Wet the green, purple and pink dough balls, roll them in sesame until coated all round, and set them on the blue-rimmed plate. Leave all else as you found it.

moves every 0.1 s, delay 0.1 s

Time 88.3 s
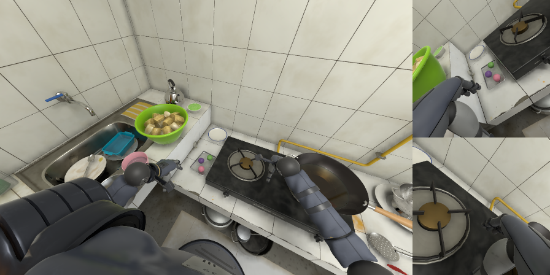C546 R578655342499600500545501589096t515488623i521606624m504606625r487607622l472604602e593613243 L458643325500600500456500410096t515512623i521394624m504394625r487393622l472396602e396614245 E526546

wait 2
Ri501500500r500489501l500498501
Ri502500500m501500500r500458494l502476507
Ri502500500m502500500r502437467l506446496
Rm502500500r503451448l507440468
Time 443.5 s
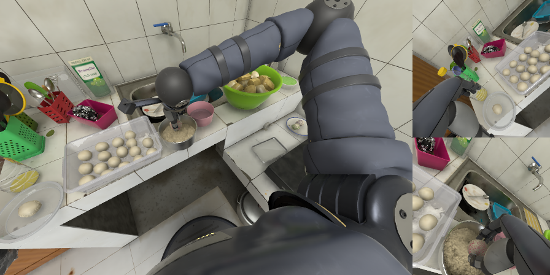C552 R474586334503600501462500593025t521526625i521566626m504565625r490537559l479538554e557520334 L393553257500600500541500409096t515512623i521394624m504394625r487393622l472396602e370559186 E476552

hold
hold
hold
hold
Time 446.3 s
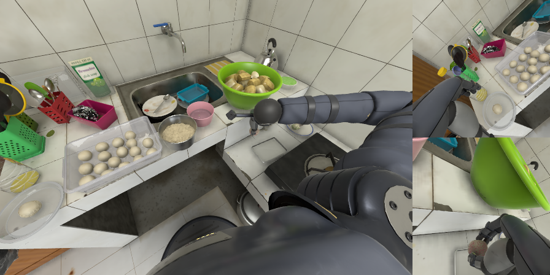C552 R556614349518598499518498598025t521526625i521566626m504565625r490537559l479538554e619549304 L393553257500600500541500409096t515512623i521394624m504394625r487393622l472396602e370560186 E476552

R547523509501506501500
R548521512501506501500
R549519515501506501500
R549516517501506502500
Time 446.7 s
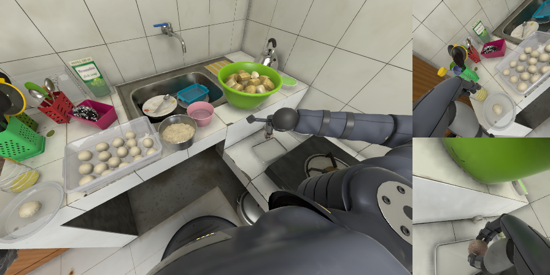C552 R577624353517599498528497596025t521526625i521566626m504565625r490537559l479538554e628554287 L393553257500600500541500409096t515512623i521394624m504394625r487393622l472396602e370560186 E476552

R548513518501506502500
R548511520501505501500
R548509523502505501500e502502492
R548507524502505502500e501502496
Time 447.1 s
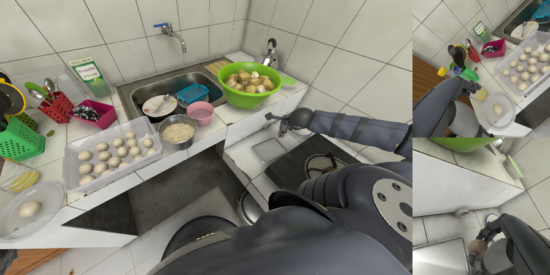C552 R598631361514599498536497593025t521526625i521566626m504565625r490537559l479538554e630555279 L393553257500600500541500409096t515512623i521394624m504394625r487393622l472396602e370560186 E476552

R547506524502505502500e500501500
R547505525502505501500e498501507
R547504526502505501500
R547504526502505501500
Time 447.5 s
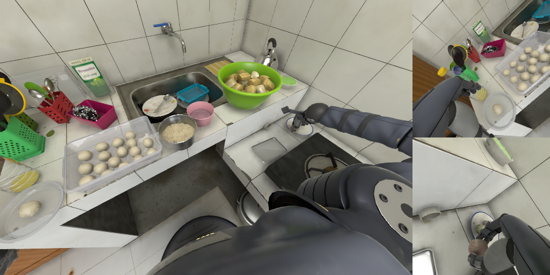C552 R620633372511599499543496590025t521526625i521566626m504565625r490537559l479538554e630556280 L393553257500600500541500409096t515512623i521394624m504394625r487393622l472396602e370560186 E476552

R547504526503505501500
R546505525502505501500
R544506523502505501500
R537506518502504501500
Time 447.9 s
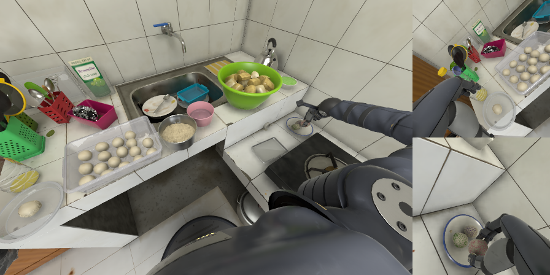C552 R641635384508600502550494586025t521526625i521566626m504565625r490537559l479538554e627554289 L393553257500600500541500409096t515512623i521394624m504394625r487393622l472396602e370560186 E476552

R528506513501503501500
R515504507501502500500
R505501503
hold
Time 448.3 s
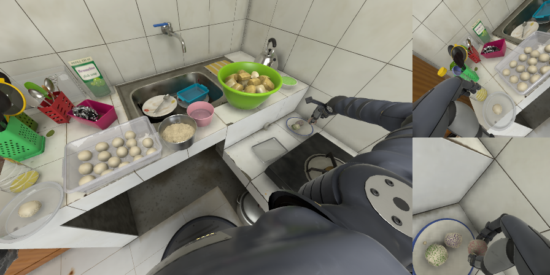C552 R653638390507600503554493584025t521526625i521566626m504565625r490537559l479538554e623554298 L393553257500600500541500409096t515512623i521394624m504394625r487393622l472396602e370560186 E476552

hold
hold
hold
hold
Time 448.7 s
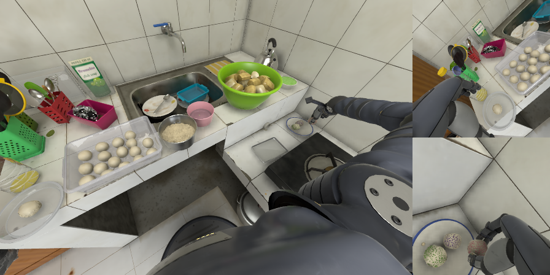C552 R653638390507600504554493584025t521526625i521566626m504565625r490537559l479538554e623554298 L393553257500600500541500409096t515512623i521394624m504394625r487393622l472396602e370560186 E476552

hold
hold
hold
hold
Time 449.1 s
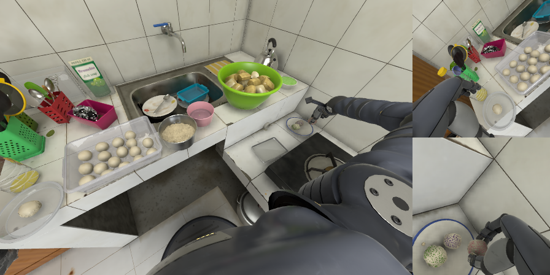C552 R653638390507600504554493584025t521526625i521566626m504565625r490537559l479538554e623554298 L393553257500600500541500409096t515512623i521394624m504394625r487393622l472396602e370560186 E476552

hold
hold
hold
hold
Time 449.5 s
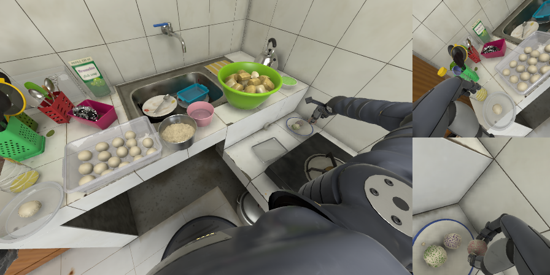C552 R653638390507600504554493584025t521526625i521566626m504565625r490537559l479538554e623554298 L393553257500600500541500409096t515512623i521394624m504394625r487393622l472396602e370560186 E476552

hold
hold
hold
hold
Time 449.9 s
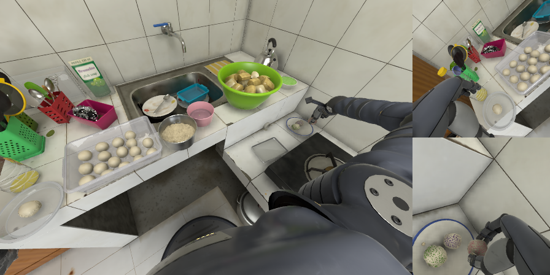C552 R653638390507600504554493584025t521526625i521566626m504565625r490537559l479538554e623554298 L393553257500600500541500409096t515512623i521394624m504394625r487393622l472396602e370560186 E476552

hold
hold
hold
hold
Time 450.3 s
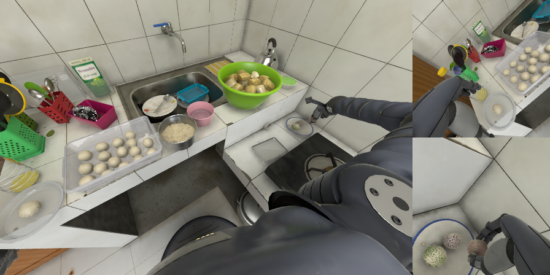C552 R653638390507600504554493584025t521526625i521566626m504565625r490537559l479538554e623554298 L393553257500600500541500409096t515512623i521394624m504394625r487393622l472396602e370560186 E476552

hold
hold
hold
hold
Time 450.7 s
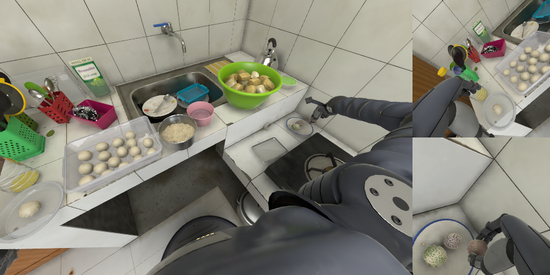C552 R653638390507600504554493584025t521526625i521566626m504565625r490537559l479538554e623554298 L393553257500600500541500409096t515512623i521394624m504394625r487393622l472396602e370560186 E476552

hold
hold
hold
hold
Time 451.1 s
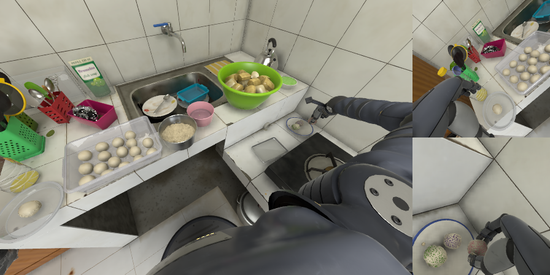C552 R653638390507600504554493584025t521526625i521566626m504565625r490537559l479538554e623554298 L393553257500600500541500409096t515512623i521394624m504394625r487393622l472396602e370560186 E476552

hold
hold
hold
hold
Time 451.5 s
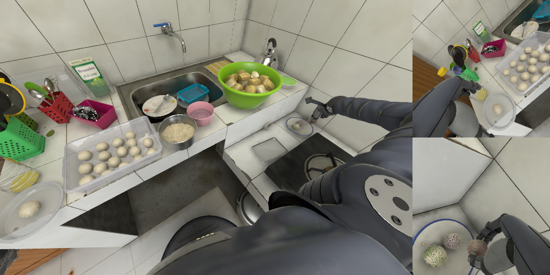C552 R653638390507600504554493584025t521526625i521566626m504565625r490537559l479538554e623554298 L393553257500600500541500409096t515512623i521394624m504394625r487393622l472396602e370560186 E476552

hold
hold
R500507500
R500515500
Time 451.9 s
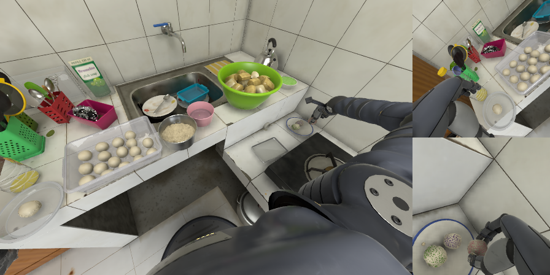C552 R653638390507600504554493584025t521526625i521566626m504565625r490537559l479538554e623554298 L393553257500600500541500409096t515512623i521394624m504394625r487393622l472396602e370560186 E476552

R501522500e492507512
R501525500e491511513
R501523500
R501518500
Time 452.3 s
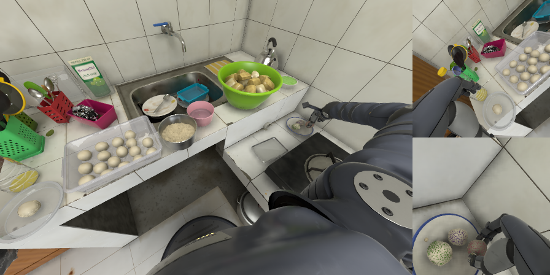C552 R654646390508600503554493584025t521526625i521566626m504565625r490537559l479538554e620556303 L393553257500600500541500409096t515512623i521394624m504394625r487393622l472396602e370559186 E476552

R500509500
hold
hold
hold
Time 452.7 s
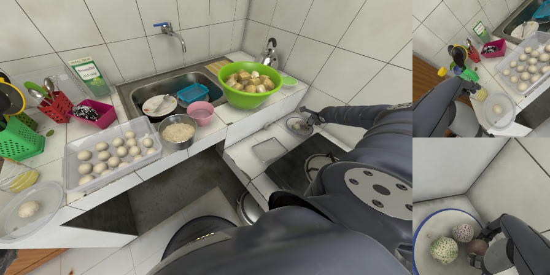C552 R654651390508600504554493584024t521526625i521566626m504564625r490537559l479538554e618558306 L393553257500600500541500409096t515512623i521394624m504394625r487393622l472396602e370559186 E476552

hold
hold
hold
hold
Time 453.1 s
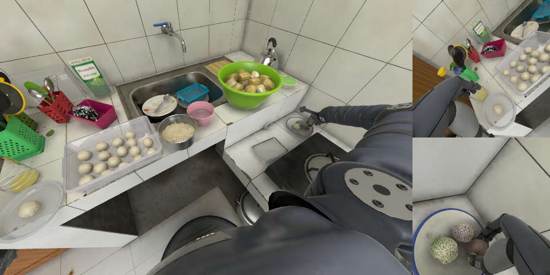C552 R654651390508600504554493584024t521526625i521566626m504564625r490537559l479538554e618558306 L393553257500600500541500409096t515512623i521394624m504394625r487393622l472396602e370559186 E476552

hold
hold
hold
hold
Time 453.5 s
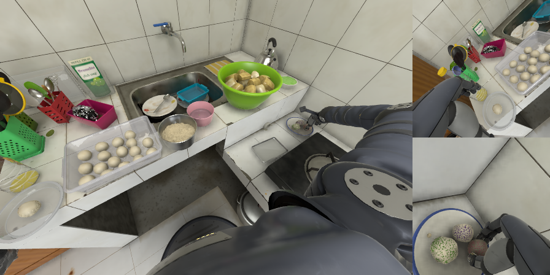C552 R654651390508600504554493584024t521526625i521566626m504564625r490537559l479538554e618558306 L393553257500600500541500409096t515512623i521394624m504394625r487393622l472396602e370559186 E476552

hold
hold
hold
hold
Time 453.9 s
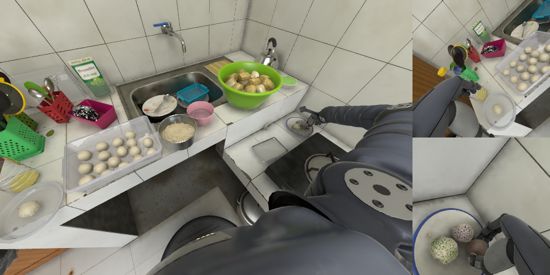C552 R654651390508600504554493584024t521526625i521566626m504564625r490537559l479538554e618558306 L393553257500600500541500409096t515512623i521394624m504394625r487393622l472396602e370559186 E476552

hold
hold
Rt493496500i503505500m503508500r500502506l500501505
Rt492487499i503512499m504517499
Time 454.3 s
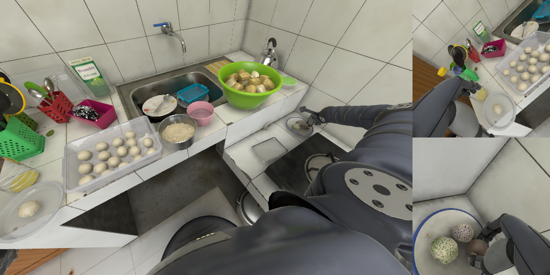C552 R654651390508600504554493584024t521526625i521566626m504564625r490537559l479538554e618558306 L393553257500600500541500409096t515512623i521394624m504394625r487393622l472396602e370559186 E476552

R500499500
R500498500t499493500i501507500m500507500
R500496500t501499500m499500500r500501501l500501501
R500493500
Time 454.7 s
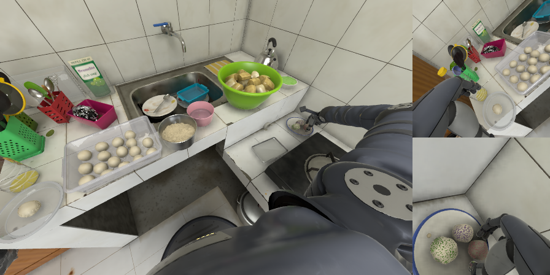C552 R654651390508600504554493584050t514514624i524578625m507580625r490539565l479538559e618558305 L393553257500600500541500409096t515512623i521394624m504394625r487393622l472396602e370559186 E476552

R499489500m500499500r500501501
R500485500
R499480500
R498475498
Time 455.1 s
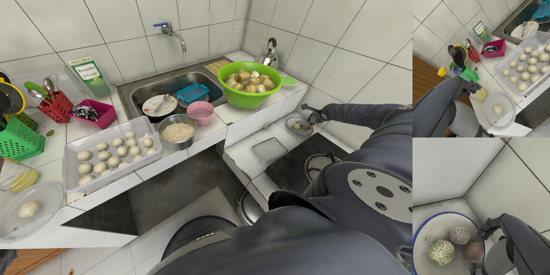C552 R653646390508600504554493584049t515515624i524579626m506579625r491540566l479539560e620556303 L393553257500600500541500409096t515512623i521394624m504394625r487393622l472396602e370559186 E476552

R492469496499499502500
R486463493498500503500
R483457491498500504500
R483454492498500504500
